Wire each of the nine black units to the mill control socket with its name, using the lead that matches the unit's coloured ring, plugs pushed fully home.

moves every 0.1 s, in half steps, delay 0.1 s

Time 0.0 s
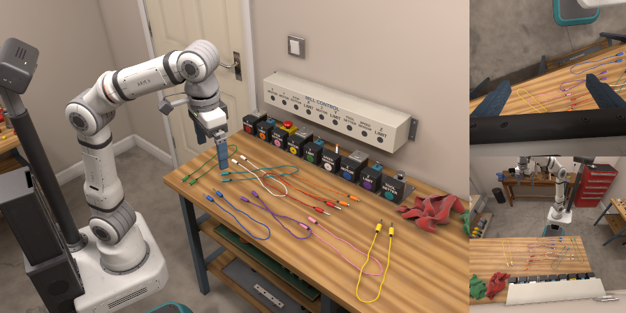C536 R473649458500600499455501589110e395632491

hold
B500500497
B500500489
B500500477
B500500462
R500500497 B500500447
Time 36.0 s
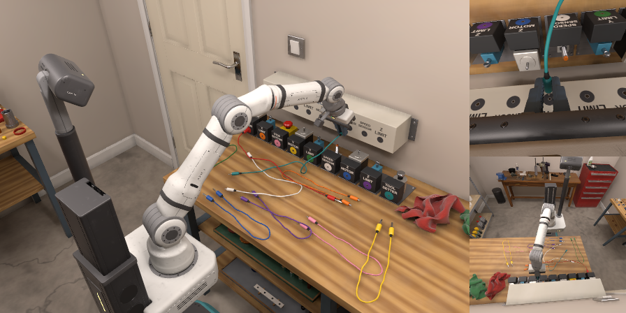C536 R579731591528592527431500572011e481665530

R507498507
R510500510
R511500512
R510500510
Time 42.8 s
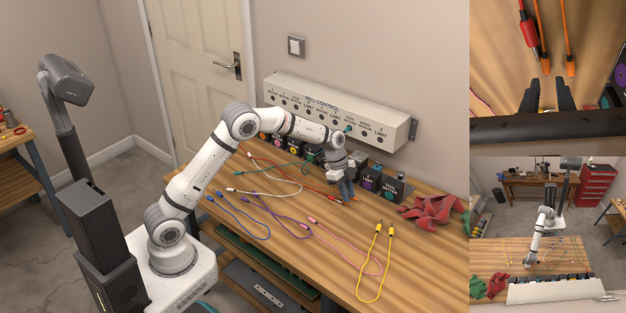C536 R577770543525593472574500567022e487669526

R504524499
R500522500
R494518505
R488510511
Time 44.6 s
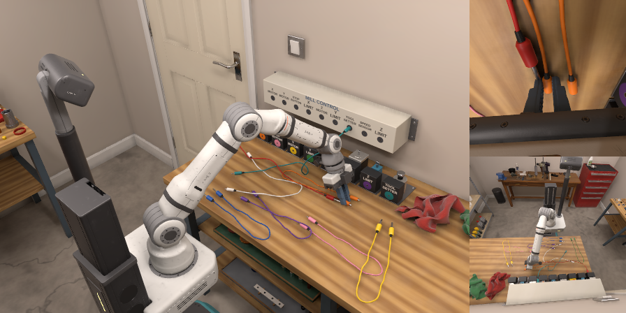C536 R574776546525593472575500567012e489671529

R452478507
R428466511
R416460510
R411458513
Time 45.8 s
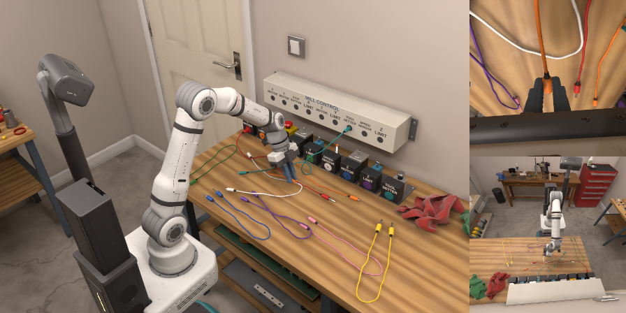C536 R526760564525593472574500567012e457650529

R426494570
R427488569
R432478565
R448452549
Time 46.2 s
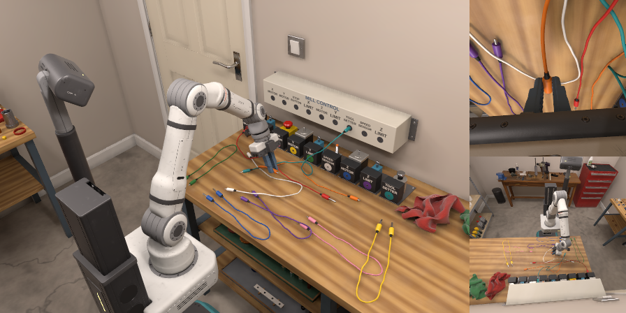C536 R510758579525593472575500567012e450650534

R465424533500498500500
R482408528500490500500
R492412532500478500500
R493436548500462500500
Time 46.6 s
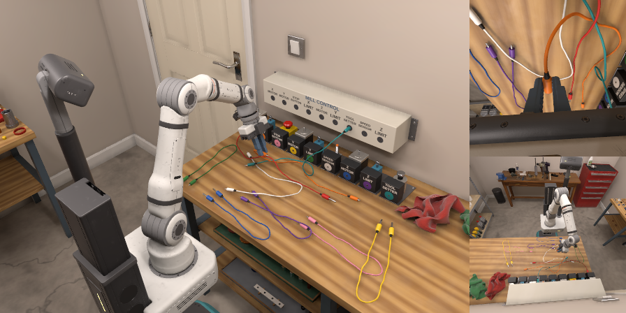C536 R504742587527593473571500571012e444647532

R491460563500450500500
R489478573500444500500
R488488575500442500500
R488498575500442500500
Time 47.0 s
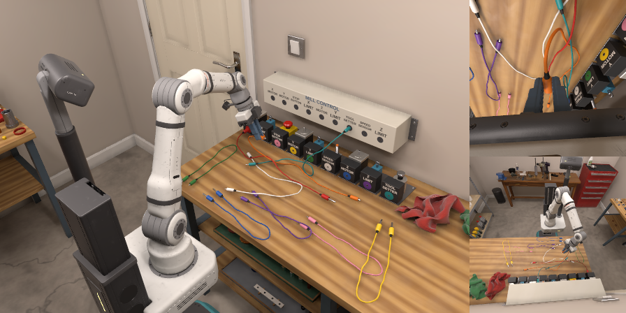C536 R502734601535592484541500591012e440647532

R487508573500442500500
R487526573501444499500
R487544573503444500500
R485562572501444501500
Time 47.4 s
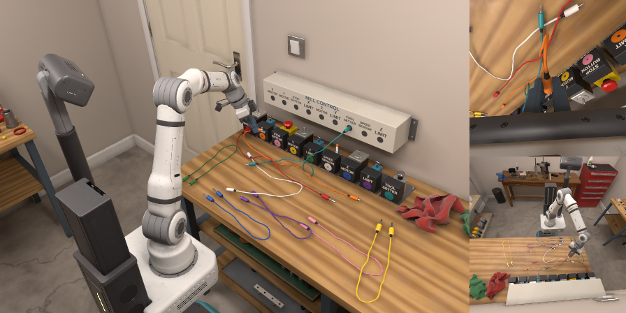C536 R499737617539592500499500600012e440648537

R485574569500446500500
R487578568500448500500
R487578568501448499500
R485578566503448500500
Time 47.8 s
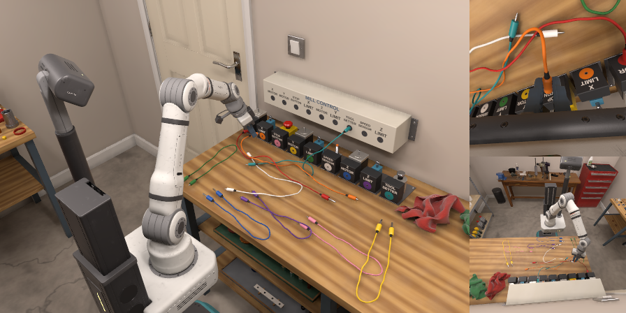C536 R496753632536592515460501592012e442654546

R485576566501450501500
R500564561500462500500
R515552554500476500500
R526534542501488501500
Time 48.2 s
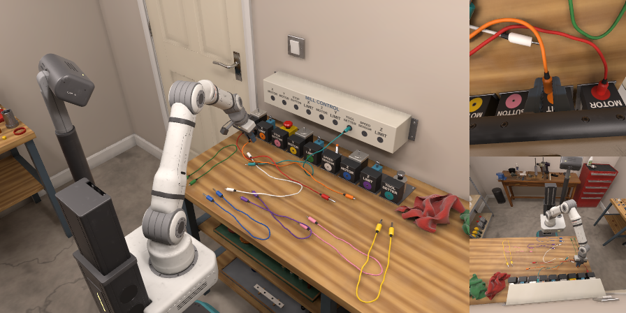C536 R494768645529592525433501575012e446662556

R526520530
R517508515
hold
R500498500501500499500
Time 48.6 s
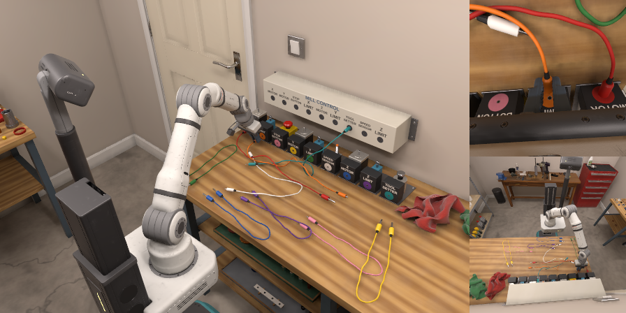C536 R499772651528592527431500572012e450668562

hold
hold
hold
R504498504
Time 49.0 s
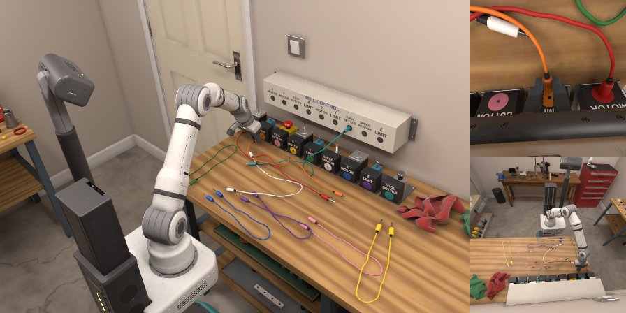C536 R499772651528592527431500572012e450668562

R510498510
R512500510499498501500
R511500509
R508498509500500500500
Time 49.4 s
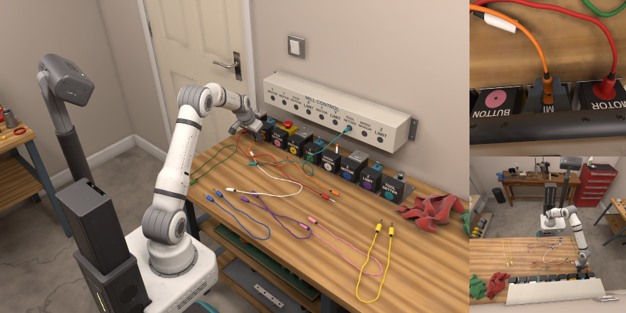C536 R501772652527592527430500572012e451670563

R508498509
R508500509
hold
hold
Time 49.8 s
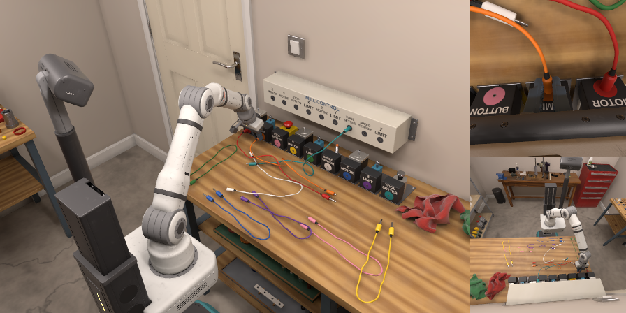C536 R501772653527593526430500572012e452671564

R508500509
R514500512
R515500513
R514502515
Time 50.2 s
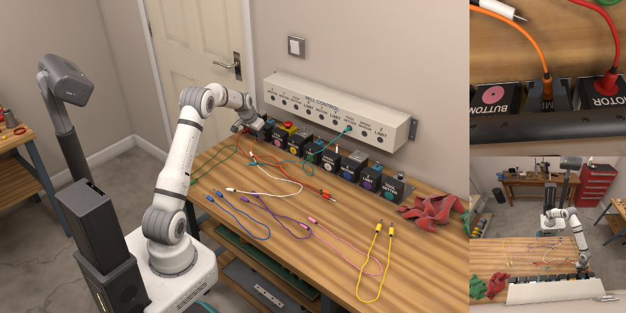C536 R502772654527593526430500572012e452672565

R515502516
hold
hold
R510500510
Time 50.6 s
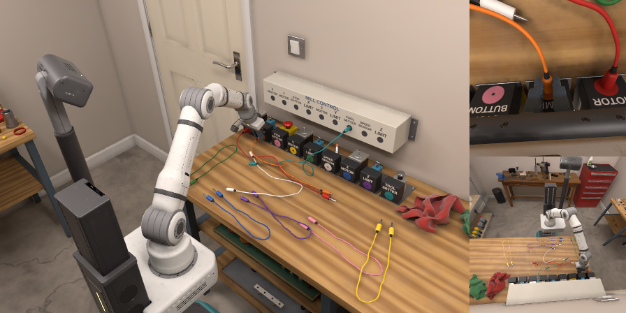C536 R502772654526593525431500572012e453672565

R505500506
R501500501
R497500497
hold
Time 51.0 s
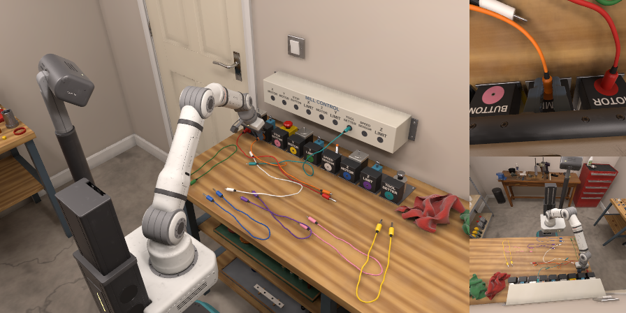C536 R502772654527593526431500572012e452671565

R497498497
hold
hold
R497498497500500500518
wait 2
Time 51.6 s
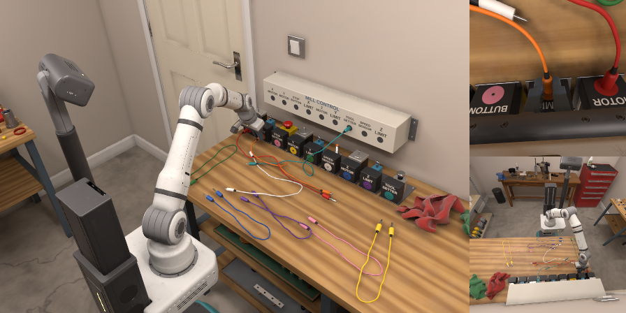C536 R502772654528592527430500572016e452671564

hold
hold
hold
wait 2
R489482488
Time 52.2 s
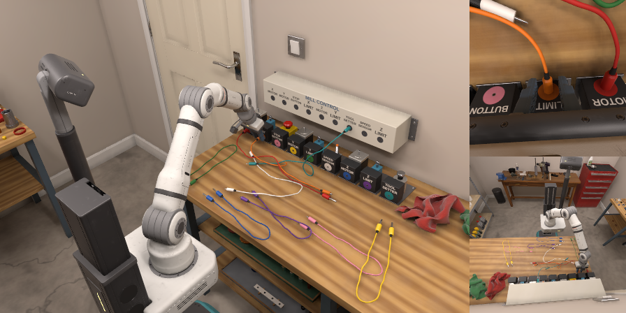C536 R502771654528592527430500572030e452671564

R479464478500496500500
R475450468500478500500
R478452463500460500500
R487460463500448500500
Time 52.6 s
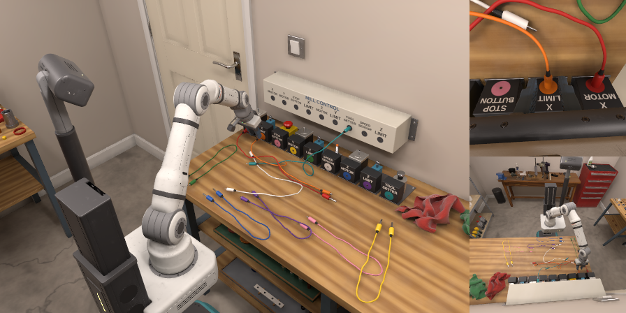C536 R498764649525592530423500564030e449665559

R491470467499442501500
R494478470499438501500
R494476470500436503500
R494476467500436500500
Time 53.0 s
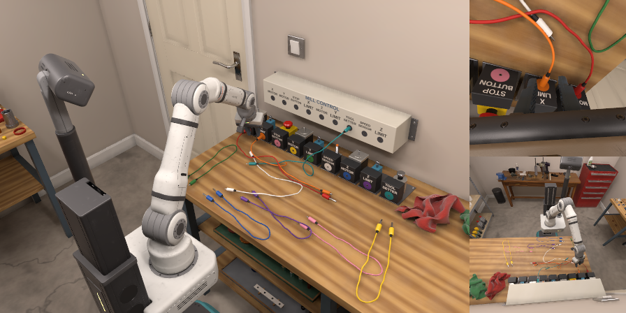C536 R496758642510592537404500526030e450658549

R495476466500438500500
R494476467500438500500
R494476467500438500500
R494476464500438500500
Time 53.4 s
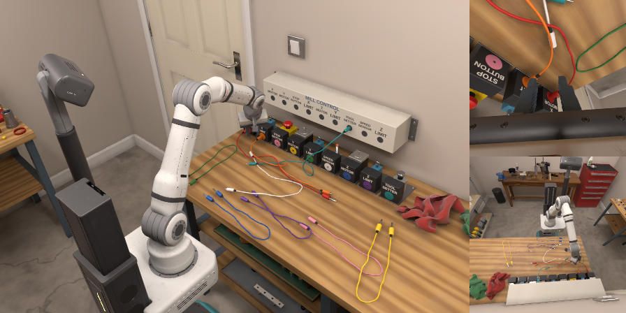C536 R495752634493592537402500481030e452656544

R495476463500436500500
R495476463500438500500
R495478463500438500500
R497478462499438499500
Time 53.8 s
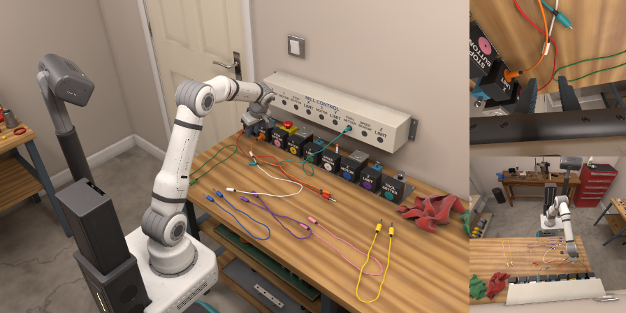C536 R494747627477593530420500439030e455655541

R497478462499438499500
R497482462500438500500
R500492462500440500500
R501528466500446500500
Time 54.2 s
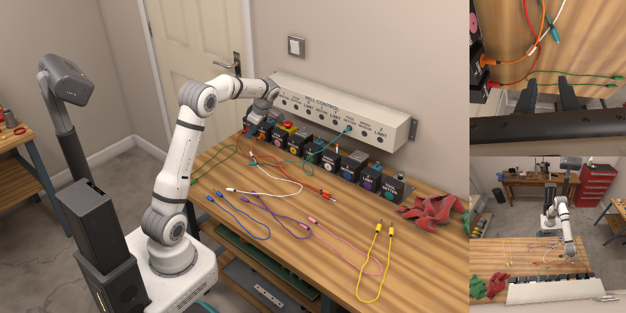C536 R493743618467593517456500410030e457656541

R498564472500454500500
R498588483500472500500
R502590493
R500572497500498500500
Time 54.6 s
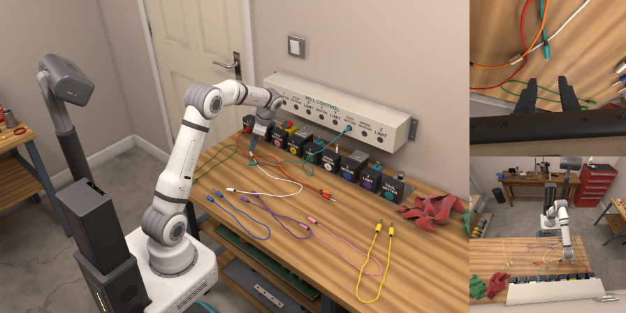C536 R493757613463593507482500402030e461660544

R500550500
R500524500
R500508500
hold
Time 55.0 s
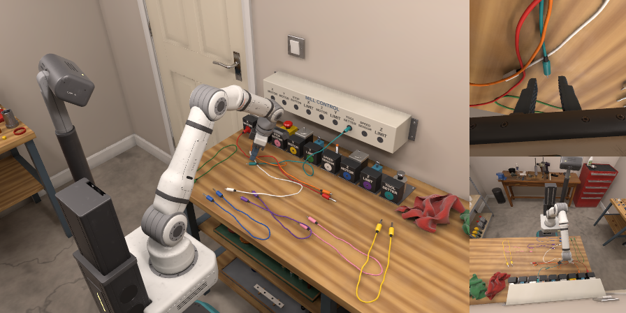C536 R493767613463593507483500402030e464663548

hold
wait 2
R494506500499500499492
R490516501
R487520501500502500500
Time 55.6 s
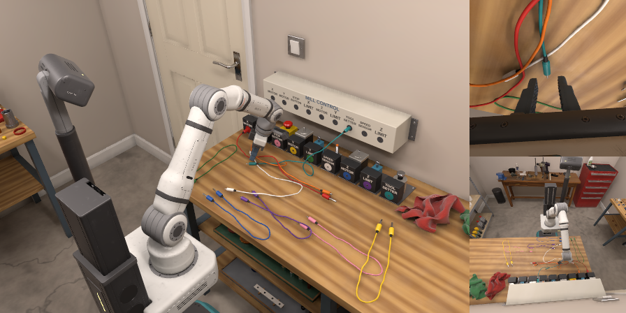C536 R492768613464593506482500402024e463663548

R490520501
R493522498
R497524500
R499522501
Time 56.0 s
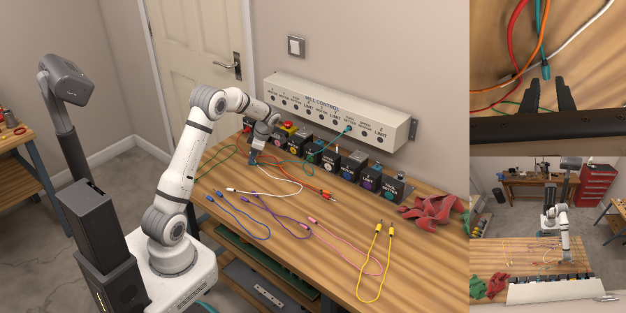C536 R491772613464593507482500402022e464664549

R500522500
R507516499
R513508496
R511502497
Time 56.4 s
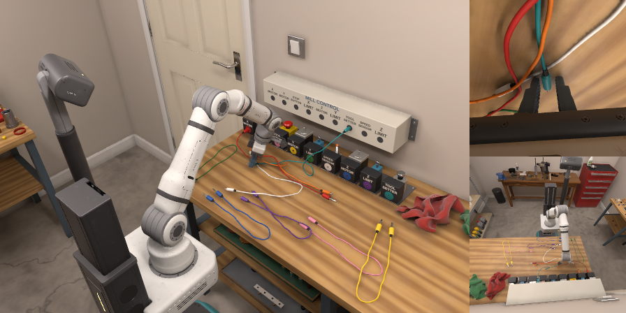C536 R492776613464593507482500402022e465666551

R504500499
hold
R500498500500500500478
hold
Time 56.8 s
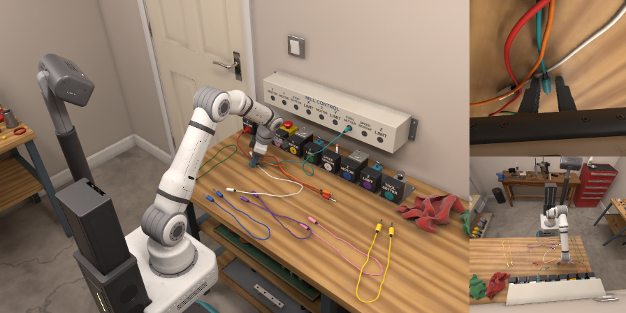C536 R492776613464593507482500402022e466667551

R500500500
hold
hold
hold
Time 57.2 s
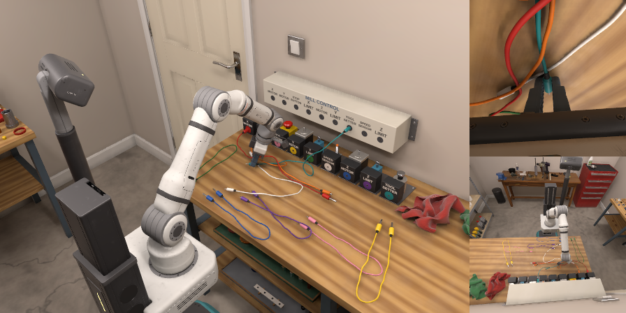C536 R493776613464593507482500402011e466667551

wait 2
R482490492
R465482483
R451482475499494499500
R447488467499488499500
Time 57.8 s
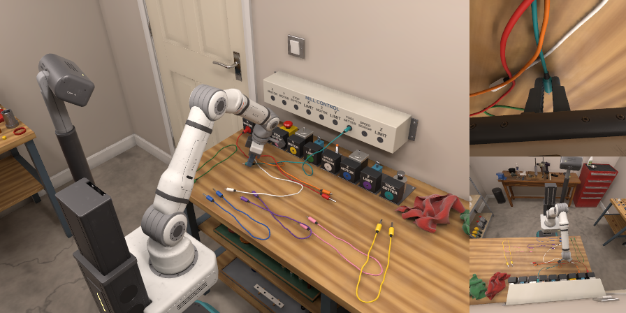C536 R488774611464593507482500402011e463664549

R444494462500486500500
R445494459500486500500
R446496460500484500500
R446498460499484501500
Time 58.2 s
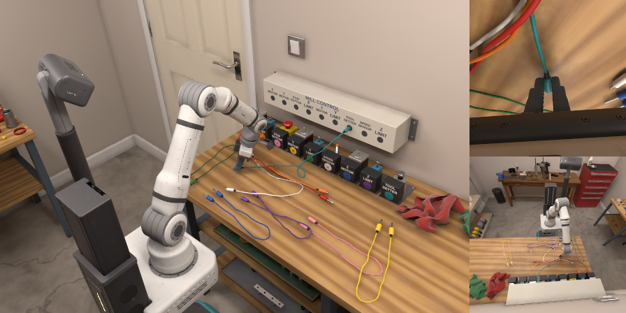C536 R476773603464593503492500400011e456657544

R446502460499486501500
R449508463500488500500
R458516471
R471520478500496500513
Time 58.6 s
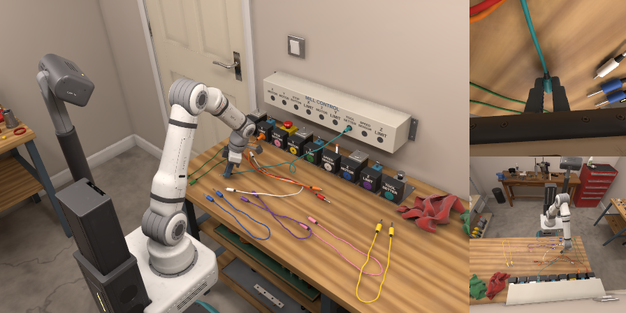C536 R465774595464593499502500400011e450653541

R486514488
hold
hold
hold
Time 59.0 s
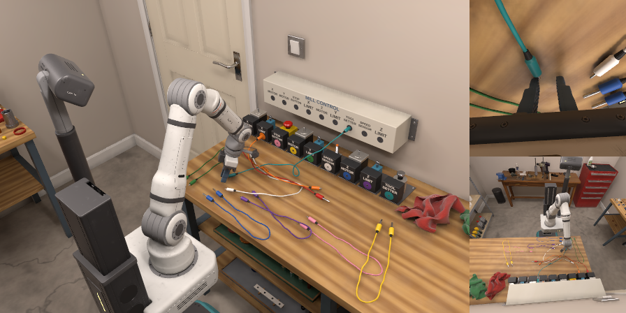C536 R462776593464593499503500400024e449653540

hold
hold
R499476499
R499450499500500500506
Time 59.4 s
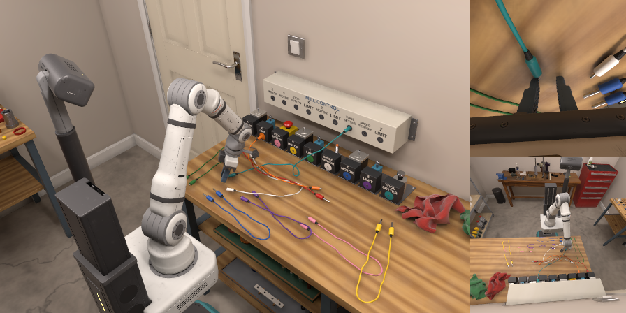C536 R462776593464593498503500400024e449653540

R500422500
R503408500500504500500
R518414496500522500500
R534430492499540501500
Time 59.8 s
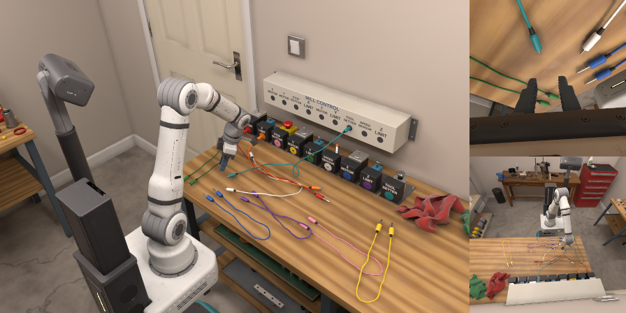C536 R463759593464593500500500400030e444648532

R547454491500554503500
R551472493500560500500
R554478490500562500500
R555478492500562500500
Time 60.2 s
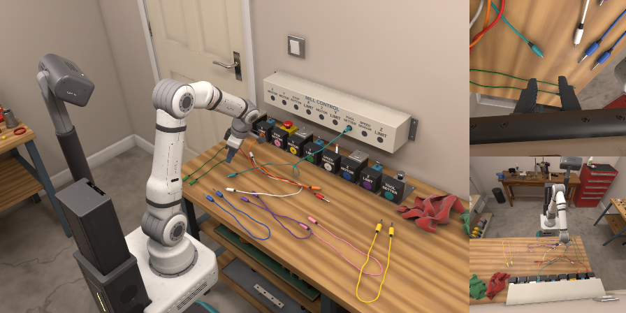C536 R473750591466593514461500408030e443644523

R557480490500562500500
R555480489500562500500
R555480489500562500500
R555480489500562500500
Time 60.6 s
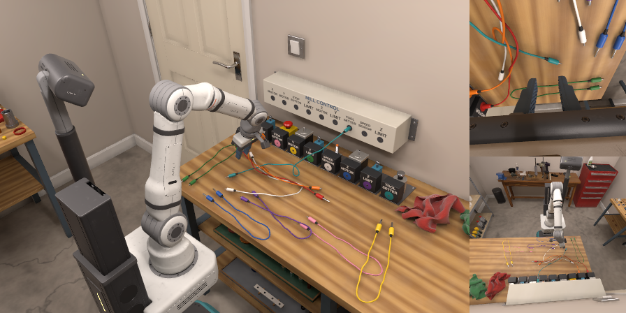C536 R485745588476593528424500436030e442642517

R557480487499562499500
R557480487499562499500
R557480487500562500500
R558482486500562500500
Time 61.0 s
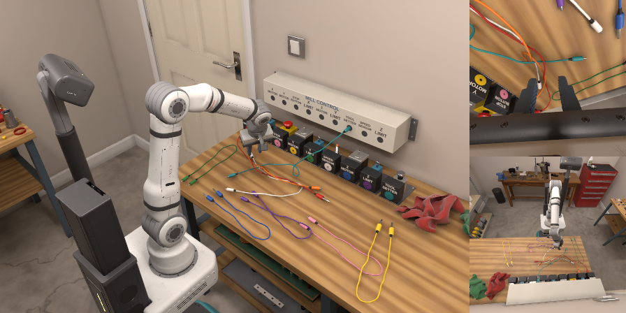C536 R497741586491593536403500477030e440641513

R558484486500562500500
R558484486500562500500
R558484483499562499500
R558486483499562499500
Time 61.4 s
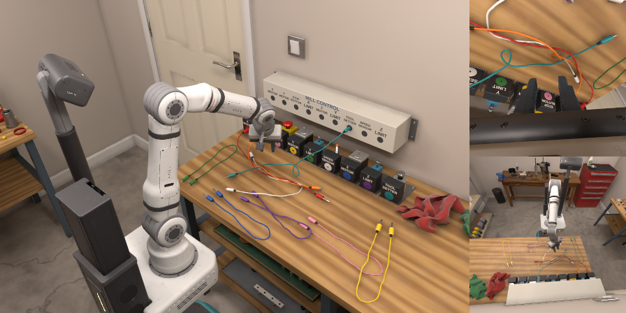C536 R510737583508593536403500522030e439641510

R557486482500562500500
R559486480500564500500
R559486480499564499500
R557488482499564499500
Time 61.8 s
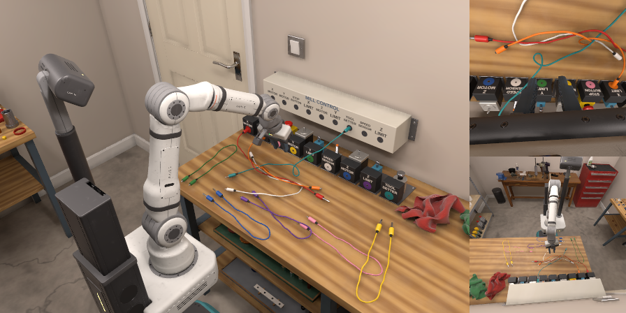C536 R522734579524593529423500564030e440641511

R556490480500562500500
R554488479500562500500
R554488479499564499500
R554488479499564499500
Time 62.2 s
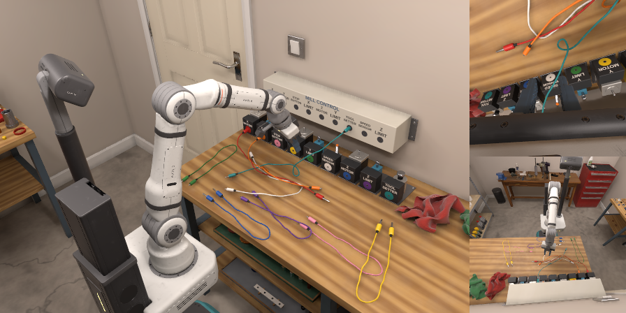C536 R534732574534593515459500591030e444642513

R554492479501564499500
R553500480501562499500
R549532482499558499500
R540566484499550499500
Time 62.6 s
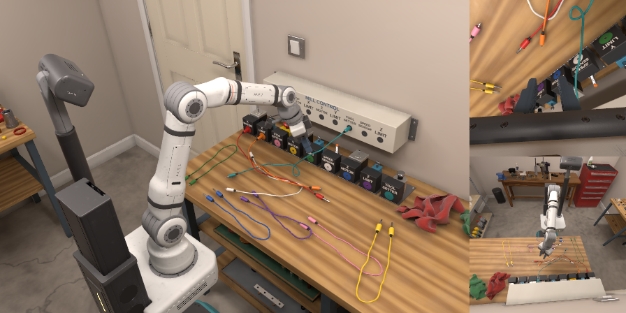C536 R546731570537593499504500600030e451645518

R526592489500532500500
R510602493500514500500
R503602497
R500596500
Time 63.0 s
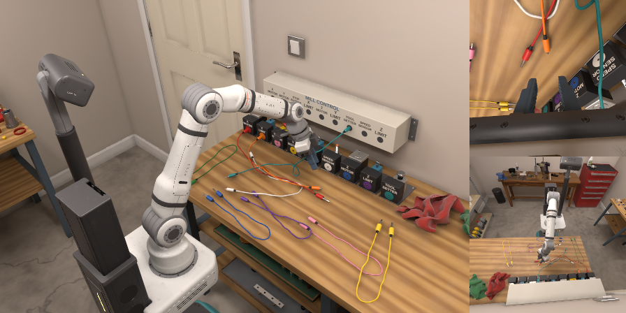C536 R550751568536593491524500597030e461651525

R500574500
R499550499
R499524499
hold
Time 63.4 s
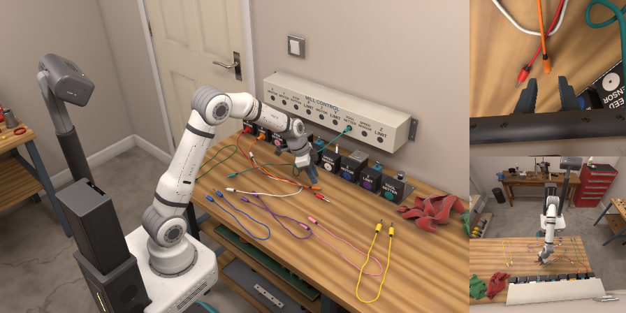C536 R550766568536593491524500597030e467656530

hold
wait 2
R501510501501496499494
R503520503501492499500
R503524503500492500500
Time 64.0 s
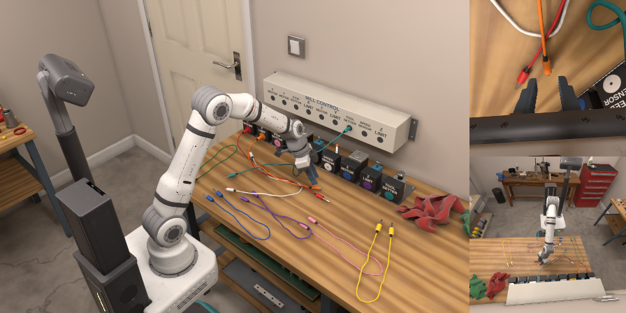C536 R550767568537593492523500597030e468656530

R501522501500494500500
R500524500
R500524500
R500522503
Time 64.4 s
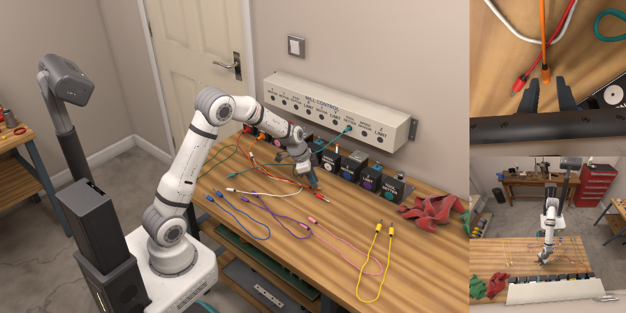C536 R551772569537593494518500598024e470658531

R499520501
R500512500
hold
hold
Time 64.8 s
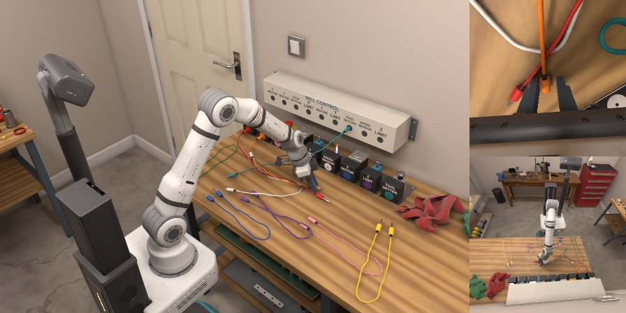C536 R551776569537593493518500598024e472659532

R499500499500500500476
hold
hold
hold
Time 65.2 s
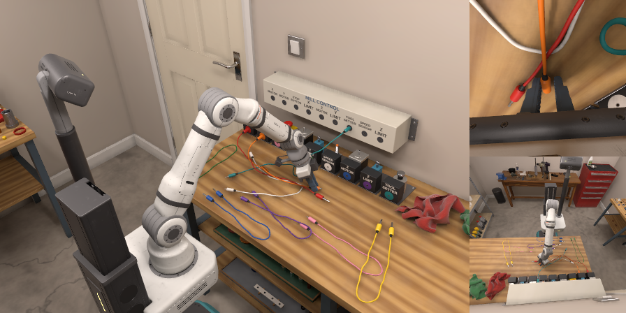C536 R550776569537593493518500598014e472659532

hold
hold
R483482500
R462464500
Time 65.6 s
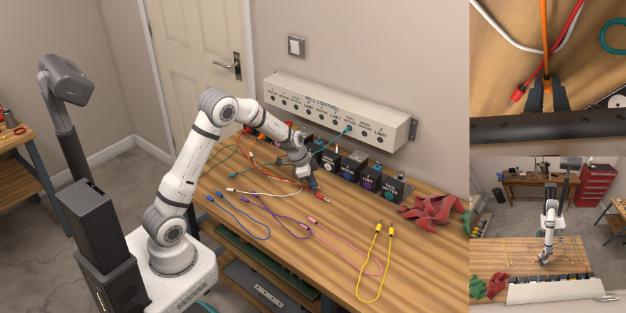C536 R550776569537593494518500598012e472659532

R445446500
R438440501
R435438504
R433438508
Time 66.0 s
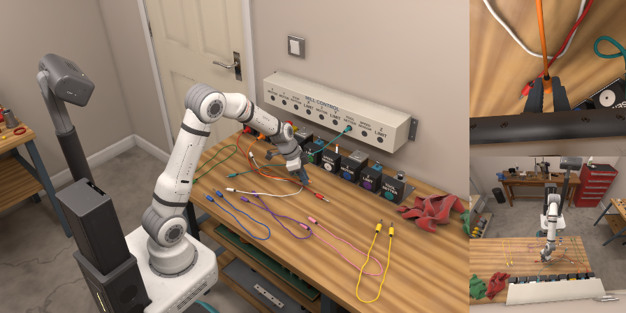C536 R540766569537592494518499598012e461652528

R436440519
R440442532
R445446547
R452450557
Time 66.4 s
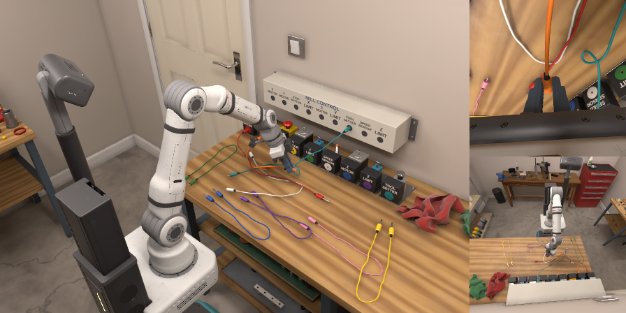C536 R527753573538592493518499598012e449646523

R457452565
R461454570
R464450564
R473444556500496500500
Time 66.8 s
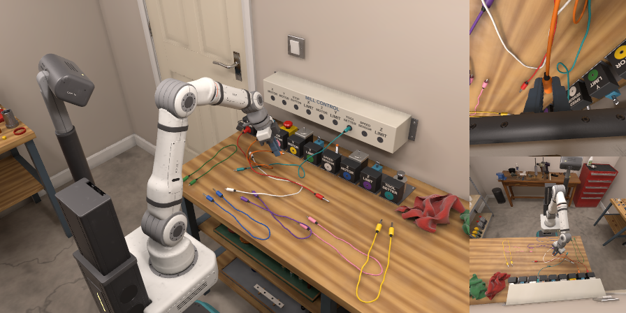C536 R517742586537593493519500598012e444645525

R499438545500486500500
R524438540500472497500
R546450542500460497500
R552464550502452496500
